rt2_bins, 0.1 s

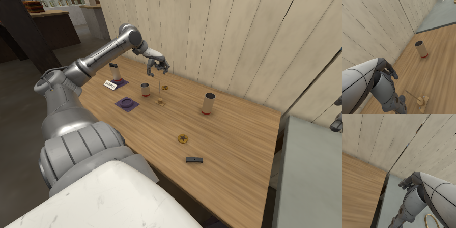R 559 -38 332, 0 0 -100, 100 -8 0, 104, tips 9 -10 133, 25 112 135, 7 113 135, -11 113 131. L 488 601 204, 3 0 -100, -94 34 -3, 31, tips 14 -17 123, 16 -82 124, 6 -47 81, -11 -44 72. Base. Camera 109 64 546, 47 53 -70, 75 -66 0

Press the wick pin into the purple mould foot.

0 127 127 128 128 128 128 0 128 128 128 128 128 128 128 128 128 128 128 128 128 127 124 128 127 126 186 128 128 128 128 128 128 128 128 128 128 128 128 128 128 128
